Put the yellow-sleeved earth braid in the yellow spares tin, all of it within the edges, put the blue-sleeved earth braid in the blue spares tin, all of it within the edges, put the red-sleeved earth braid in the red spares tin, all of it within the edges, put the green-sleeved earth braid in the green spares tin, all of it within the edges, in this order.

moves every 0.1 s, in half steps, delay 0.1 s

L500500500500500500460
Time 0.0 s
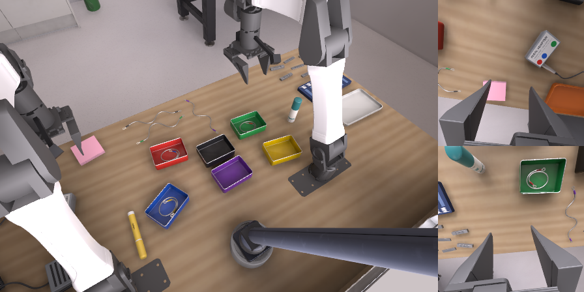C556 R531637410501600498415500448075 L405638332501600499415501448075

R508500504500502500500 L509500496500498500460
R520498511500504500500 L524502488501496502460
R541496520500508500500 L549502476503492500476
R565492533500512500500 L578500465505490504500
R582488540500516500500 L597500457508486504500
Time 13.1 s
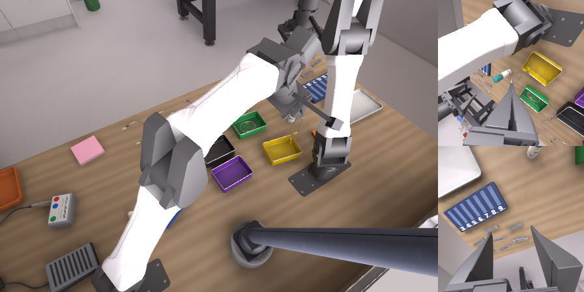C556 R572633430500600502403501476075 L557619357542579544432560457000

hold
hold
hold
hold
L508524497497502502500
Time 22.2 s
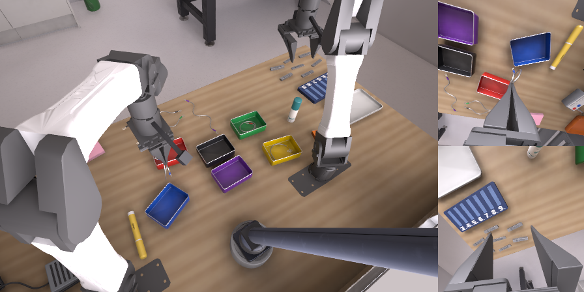C556 R572633430500600502403501476075 L470635328502600505418505443001

L495506406503482498500
L497504429502486499500
L498504455502492499500
L498504477
L499502488500498500500
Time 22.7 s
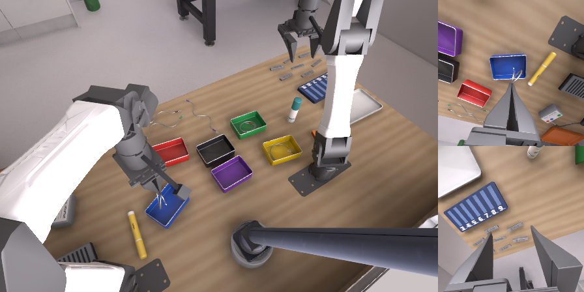C556 R572633430500600502403501476075 L468636310502600506425506434001

hold
hold
hold
hold
hold
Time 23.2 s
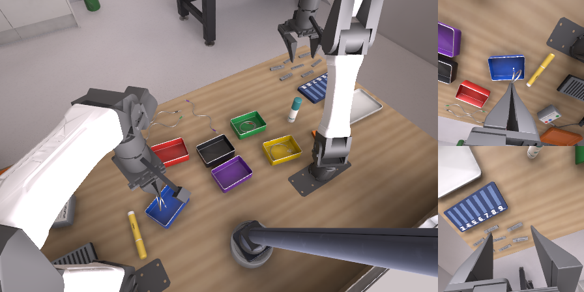C556 R572633430500600502403501476075 L468636309502600506426506433001

L500514497
L500532497
L499554496
L500568500
L512568511
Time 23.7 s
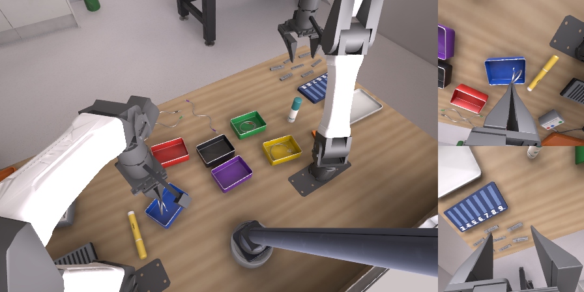C556 R572633430500600502403501476075 L468644309502600506426506433001

L528564522
L533558526499500498500
L528556519
L518550512
L511542505498500501515
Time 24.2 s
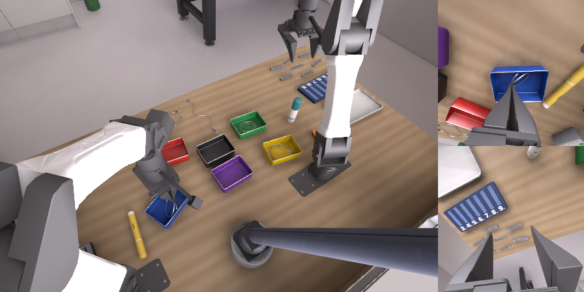C556 R572633430500600502403501476075 L474657315503600507426507433001

L506528501
hold
hold
hold
hold
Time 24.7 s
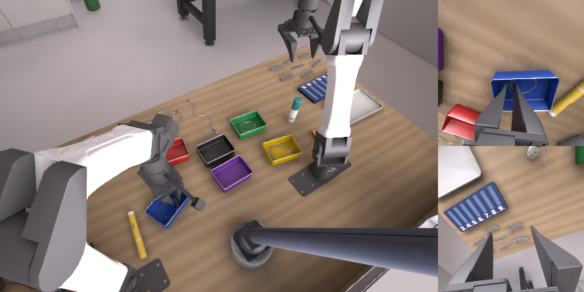C556 R572633430500600502403501476075 L475661316503600507426507434016

hold
R490506490498498501460 L500488497
R477510474498494501460 L500466497
R456512448500492500460 L501428502498502501500
R437510427502488499476 L499398508
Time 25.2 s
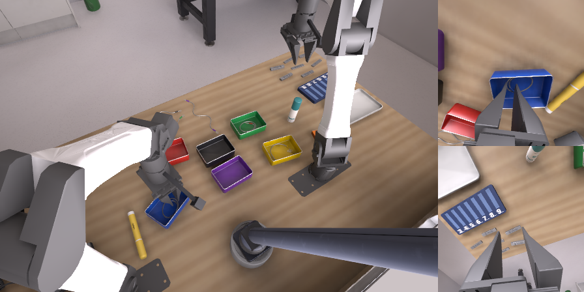C556 R570635427500600500404500474035 L475658314502600505425505433016

R426508415503486500500 L475396513502506499500
R425510411503486500500 L442414514500508500540
R427512407502486499500 L409446520498508501540
R426514405500486500500 L392472527498508501540
R427516407500486500500 L384490530497508500537
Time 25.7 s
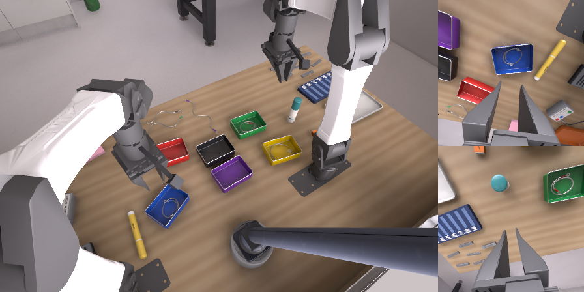C556 R551639406500600500408500462019 L462639318502600505422504437049

R430518407500486500500 L383496528497508500500
R433524411502486499500 L383498528497508500500
R435528418502488499500 L384500530496508501500
R451526437502490499500 L384500530494506499500
R470520460502492499500 L380498528494506499500
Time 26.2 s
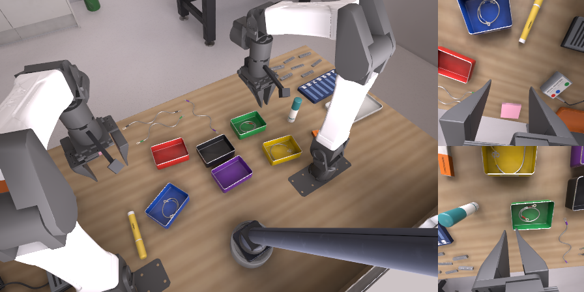C556 R533645384500600499413500451019 L430639327501600502418502443075

R488512479 L382498527497506500500
L390498524497506500500
R500500497 L414500516496506498500
L439502511
L466502504
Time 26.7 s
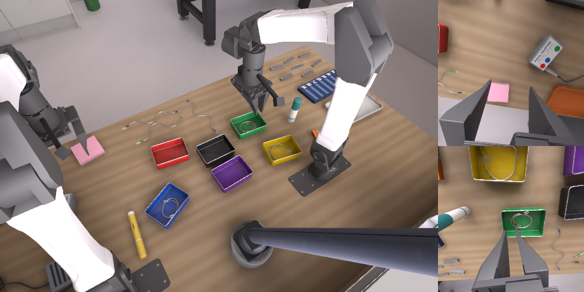C556 R531647381500600499414500449019 L407638332501600501415501447075

L486502500497500500500
hold
hold
R501510502502504503500
R500522503503510505500
R500540503505514507500
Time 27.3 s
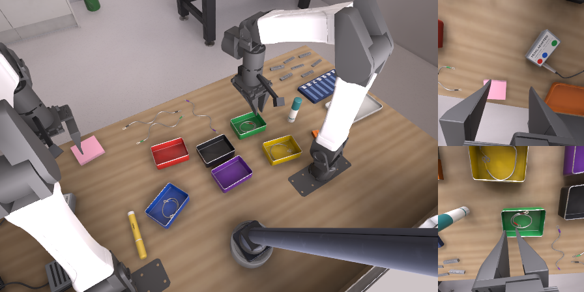C556 R531648381500600499414499450019 L405638333501600501415501447075

R501550504504516509500
R501552502503512508500
R500548500
R498542501
R500538500
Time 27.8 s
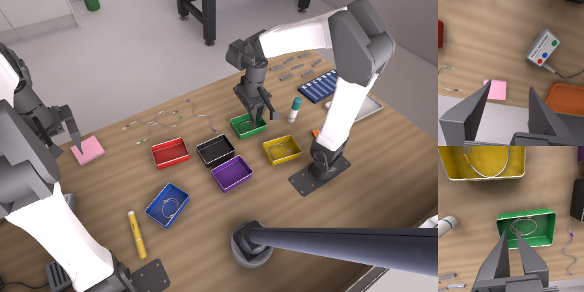C556 R531659382495600503410497457019 L405638333501600501415501447075

R502532496
R505526494
R504520495
R504518495496502498481
hold
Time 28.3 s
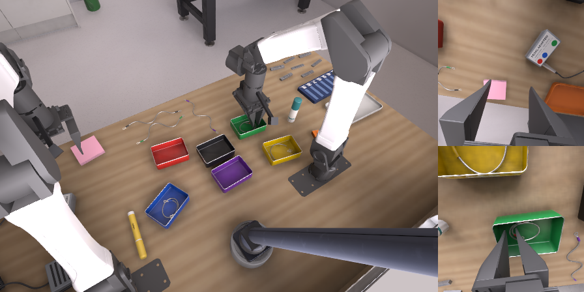C556 R530663382494600503410496457019 L405638333501600501415501447075

hold
R500500500500500500509 L500500500500500500500
hold
hold
hold
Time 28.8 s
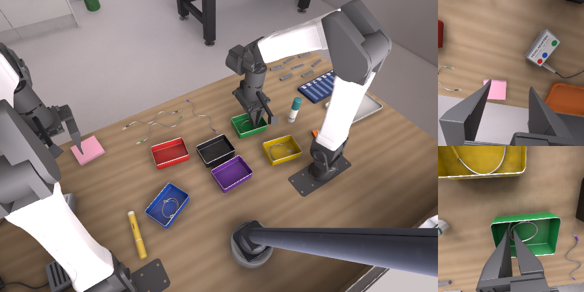C556 R530662382494600502410496457011 L405638333501600501415501447075

hold
hold
R501506502
R501510502500500500489
hold
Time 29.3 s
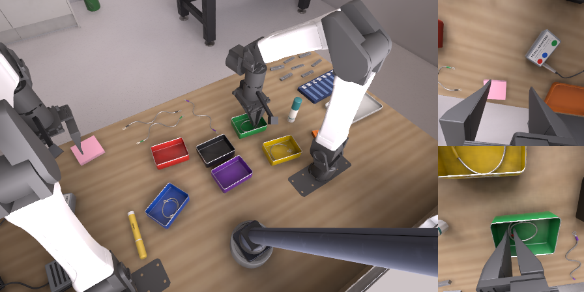C556 R530663382494600503410495457011 L405638333501600501415501447075

hold
hold
hold
hold
hold
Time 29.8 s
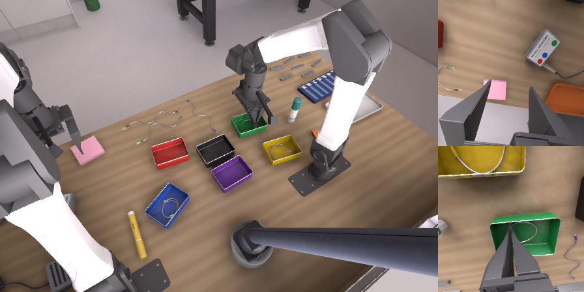C556 R530662382493600503410495457001 L405638333501600501415501447075

hold
R504512499
R504502499
R504486499498502497500
R506462498
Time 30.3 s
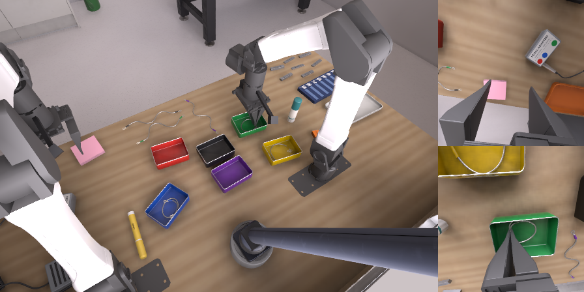C556 R530661382494600502410496457001 L405638333501600501415501447075

R501436502
R497414507503502500500
R496408508
R499424506
R502448503
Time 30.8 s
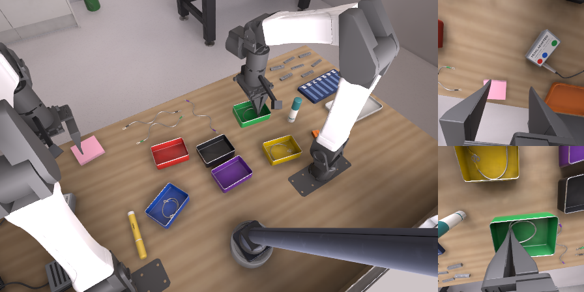C556 R530646382495600501409496458001 L405638333501600501415501447075

R503472500
hold
hold
hold
R500506503
R500522503
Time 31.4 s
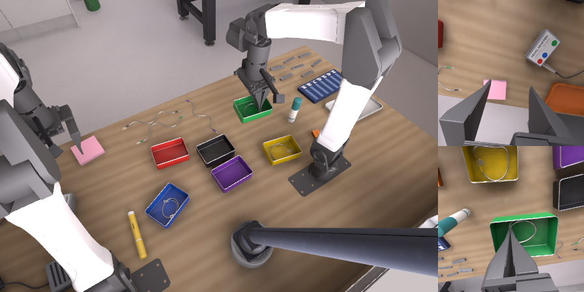C556 R531643382496600501409496458001 L405638333501600501415501447075

R503546500
R505562497
R506568498
R506562498499500498500
R505550497
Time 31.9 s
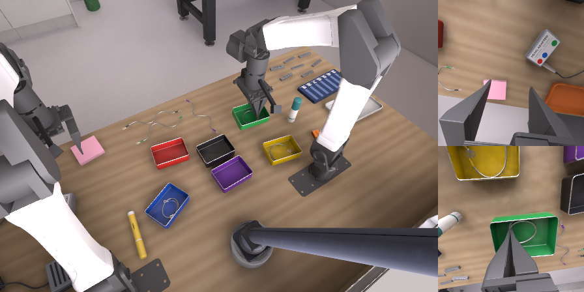C556 R530653382494600503409496458001 L405638333501600501415501447075

R505540497
R504532499
R506528498
R505520497
hold
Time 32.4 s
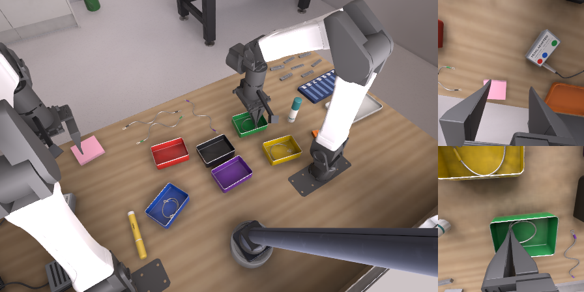C556 R530662382494600502409496458001 L405638333501600501415501447075

hold
R504508499499500498516
hold
hold
hold
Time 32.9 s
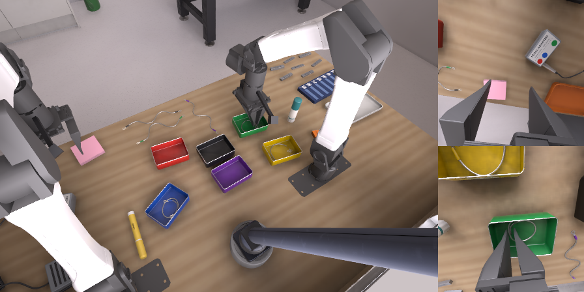C556 R530662382494600502409495458017 L405638333501600501415501447075

hold
hold
hold
hold
hold
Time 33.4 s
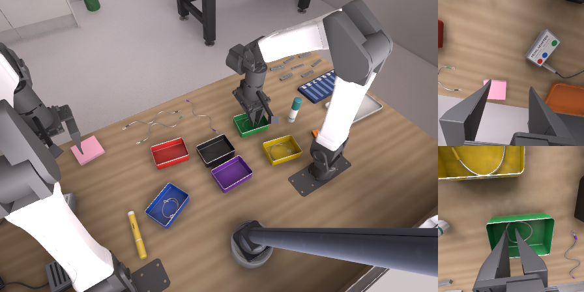C556 R530662382494600502409495458017 L405638333501600501415501447075

hold
hold
hold
hold
hold
hold
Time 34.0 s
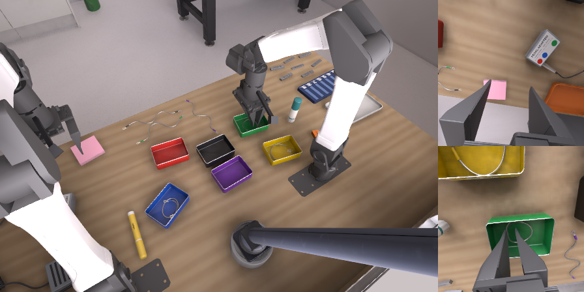C556 R530662382494600502409495458017 L405638333501600501415501447075

hold
hold
hold
hold
hold
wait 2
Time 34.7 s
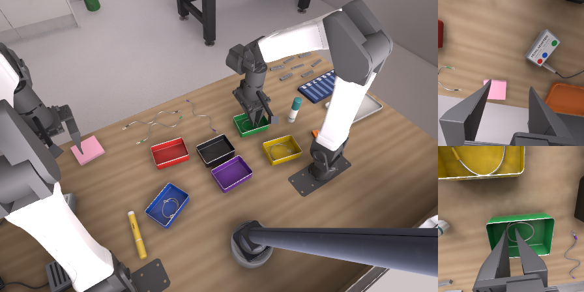C556 R530662382494600502409495458017 L405638333501600501415501447075

hold
hold
hold
hold
hold
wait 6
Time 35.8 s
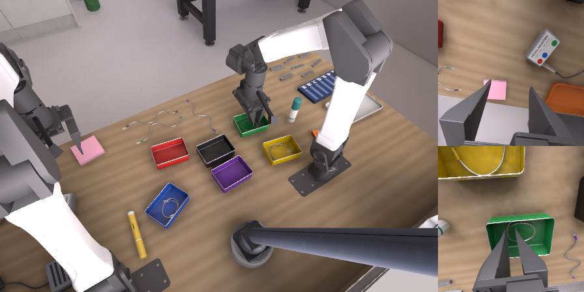C556 R530662382494600502409495458017 L405638333501600501415501447075

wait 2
R503514498
R502516499502500499500
R500514500504500492500
R498512501507502485500
R498510501510502479500
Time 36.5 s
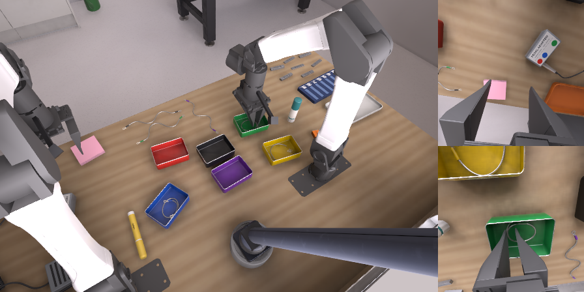C556 R530662382495600504409497458017 L405638333501600501415501447075

R498510501511502478500
R500508503511500478500
R500508503510500479500
hold
R500510503504502492500
